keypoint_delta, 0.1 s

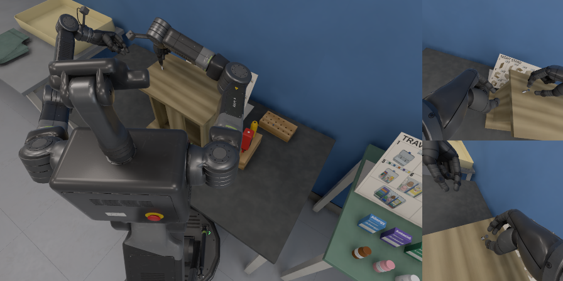R -213 657 872, -7 100 2, -9 -3 100, 19, tips 15 30 125, 24 64 125, 6 64 126, -10 40 66, -21 39 59. L -376 649 915, 72 59 -37, -27 -24 -93, 5, tips 15 -33 125, 16 -62 126, 7 -44 74, -9 -40 66, -22 -39 59. Base. Camera 1050, 0 83 56, 100 0 0

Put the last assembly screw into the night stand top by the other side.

R536488498504500495500500504i500500500m500500500r500500500l500500500 L500500500498499496500501504t500500500i500500499m500500500r500500500l500500500 B500500500
